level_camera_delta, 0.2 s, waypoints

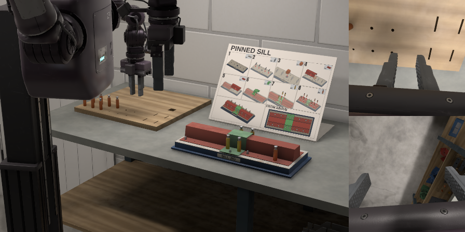R -25 344 1226, 0 100 0, 18 0 98, 110. L -144 637 2065, 0 100 0, 83 0 -56, 27. Base. Camera 746, 0 33 94, 100 1 0

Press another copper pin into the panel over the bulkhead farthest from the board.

R500500500500500500500 L460500540501499500500 B500500500
